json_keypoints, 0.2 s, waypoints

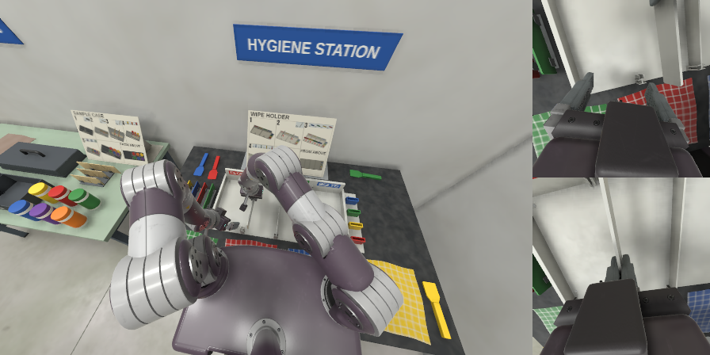R 423 141 104, 21 -1 -98, 0 -100 1, 8. L 289 236 116, 40 -18 -90, -38 -92 2, 94. Base. Camera 14 19 872, 57 9 -82, 16 -99 0
{"right": {"points": [398.8, 141.6, 221.7, 423.3, 154.6, 104.2, 423.5, 127.1, 104.4]}, "left": {"points": [241.7, 257.5, 223.7, 267.7, 183.0, 116.8, 311.2, 288.3, 114.7]}, "base": [0.0, 0.0, 0.000]}

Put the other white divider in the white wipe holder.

{"right": {"points": [398.6, 139.9, 222.2, 423.2, 149.5, 104.7, 423.3, 129.5, 104.8]}, "left": {"points": [241.5, 256.0, 224.2, 267.6, 181.8, 117.1, 311.0, 287.2, 115.3]}, "base": [0.0, 28.0, 0.000]}
